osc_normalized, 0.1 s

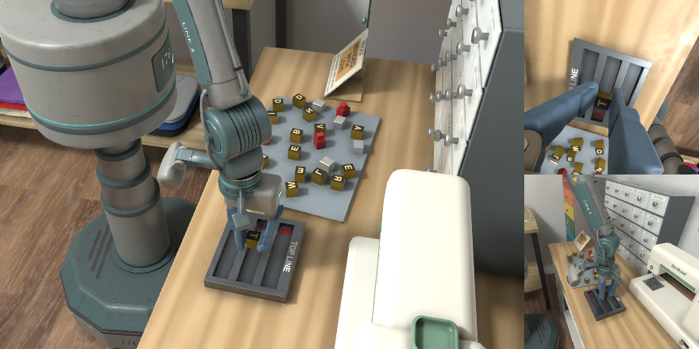R 389 -450 824, 1 0 -100, -99 17 0, 23. Camera 489 -1059 1581, -8 71 -70, 100 9 -2

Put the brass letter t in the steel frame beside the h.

[0.000, -0.001, -0.017, 0.000, 0.000, 0.000, 1.00]
